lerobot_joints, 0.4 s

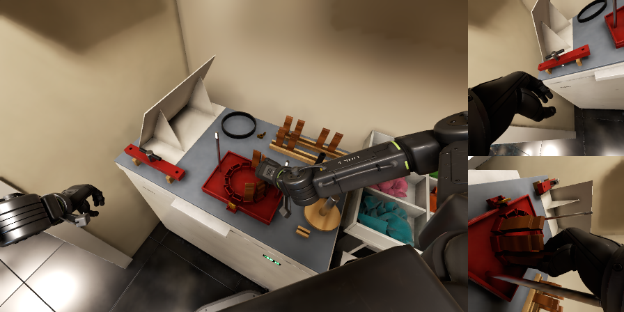R joints 75 62 -123 126 -6 -55 56, 442 -229 147, 40 -38 -84, 72 70 3, 9, tips 12 27 104, 20 48 106, 6 49 105, -9 35 47, -18 35 43. L joints 92 71 -123 124 32 -44 71, 452 260 193, 0 0 -100, -98 18 0, 14, tips 12 -26 104, 20 -53 105, 6 -53 106, -9 -33 56, -18 -33 50. Torso joints 908. Base. Head -17 52. Camera 125 -21 721, 58 -18 -79, -29 -96 0
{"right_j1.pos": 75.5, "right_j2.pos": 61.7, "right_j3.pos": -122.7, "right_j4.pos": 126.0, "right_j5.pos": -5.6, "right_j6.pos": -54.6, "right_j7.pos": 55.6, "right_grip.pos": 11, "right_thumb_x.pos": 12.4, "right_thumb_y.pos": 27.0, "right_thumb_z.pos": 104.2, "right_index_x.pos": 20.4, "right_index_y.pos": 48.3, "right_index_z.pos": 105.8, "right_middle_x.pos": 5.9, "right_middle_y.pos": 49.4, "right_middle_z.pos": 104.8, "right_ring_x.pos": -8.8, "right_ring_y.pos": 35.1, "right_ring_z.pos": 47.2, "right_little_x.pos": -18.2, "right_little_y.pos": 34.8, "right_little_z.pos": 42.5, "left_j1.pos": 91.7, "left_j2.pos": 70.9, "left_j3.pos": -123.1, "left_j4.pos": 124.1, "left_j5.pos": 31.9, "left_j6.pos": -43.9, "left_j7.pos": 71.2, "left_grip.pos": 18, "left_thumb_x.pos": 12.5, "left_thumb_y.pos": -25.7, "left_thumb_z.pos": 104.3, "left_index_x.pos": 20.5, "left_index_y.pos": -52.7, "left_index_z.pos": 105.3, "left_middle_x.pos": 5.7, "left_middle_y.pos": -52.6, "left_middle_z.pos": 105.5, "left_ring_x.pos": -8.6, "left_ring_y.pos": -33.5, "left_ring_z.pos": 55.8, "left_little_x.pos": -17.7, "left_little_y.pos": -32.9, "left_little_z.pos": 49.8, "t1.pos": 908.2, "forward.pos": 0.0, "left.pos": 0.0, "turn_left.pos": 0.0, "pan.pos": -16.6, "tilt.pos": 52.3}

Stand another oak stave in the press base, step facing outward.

{"right_j1.pos": 73.7, "right_j2.pos": 60.8, "right_j3.pos": -122.4, "right_j4.pos": 124.3, "right_j5.pos": -7.3, "right_j6.pos": -54.3, "right_j7.pos": 56.9, "right_grip.pos": 0, "right_thumb_x.pos": 16.4, "right_thumb_y.pos": 41.0, "right_thumb_z.pos": 100.2, "right_index_x.pos": 18.4, "right_index_y.pos": 40.2, "right_index_z.pos": 102.9, "right_middle_x.pos": 4.9, "right_middle_y.pos": 43.4, "right_middle_z.pos": 101.8, "right_ring_x.pos": -9.0, "right_ring_y.pos": 35.3, "right_ring_z.pos": 46.9, "right_little_x.pos": -17.7, "right_little_y.pos": 34.0, "right_little_z.pos": 43.1, "left_j1.pos": 91.7, "left_j2.pos": 70.9, "left_j3.pos": -123.1, "left_j4.pos": 124.1, "left_j5.pos": 31.9, "left_j6.pos": -43.9, "left_j7.pos": 71.2, "left_grip.pos": 18, "left_thumb_x.pos": 12.1, "left_thumb_y.pos": -24.9, "left_thumb_z.pos": 104.8, "left_index_x.pos": 20.4, "left_index_y.pos": -52.7, "left_index_z.pos": 105.3, "left_middle_x.pos": 5.8, "left_middle_y.pos": -52.5, "left_middle_z.pos": 105.5, "left_ring_x.pos": -8.7, "left_ring_y.pos": -33.4, "left_ring_z.pos": 55.8, "left_little_x.pos": -17.4, "left_little_y.pos": -33.0, "left_little_z.pos": 49.9, "t1.pos": 908.2, "forward.pos": -0.1, "left.pos": 0.0, "turn_left.pos": 0.0, "pan.pos": -16.5, "tilt.pos": 52.3}
